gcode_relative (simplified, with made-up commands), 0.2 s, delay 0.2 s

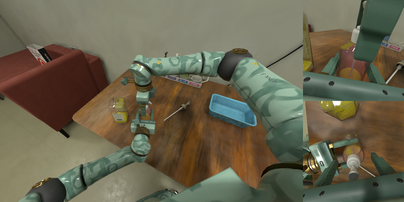R 503 -116 136, 0 -1 -100, 91 -41 0, 86. L 512 -120 71, 90 -41 -13, -42 -91 -2, 61. Base. Head -20 48. Camera 167 -27 556, 63 -23 -74, -34 -94 0

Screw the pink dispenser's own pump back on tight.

T1 G91 G1 X0.5 Y-0.2 Z-0.3 A0.0 B0.0 C23.4 S86.3
T2 G91 G1 X0.0 Y0.0 Z0.0 A0.0 B0.0 C0.0 S56.9
